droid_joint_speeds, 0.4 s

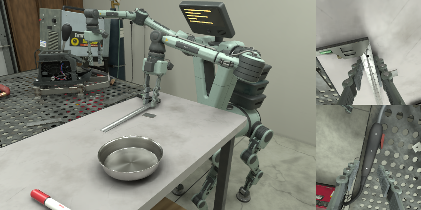R joints 129 45 -125 72 -63 94 -89, 612 -355 75, 0 0 -100, 95 32 0, 45. L joints 100 42 -82 100 86 -101 80, 583 183 23, 22 10 -97, -39 92 0, 25. Torso joints 236. Camera 1043 986 400, -48 -78 -39, -85 52 1

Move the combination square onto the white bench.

[0.00, 0.00, 0.00, 0.00, 0.00, 0.00, 0.00, 0.61, 0.22, 0.21, -0.05, 0.15, 0.17, -0.12, 0.26, 1.00, -0.001]
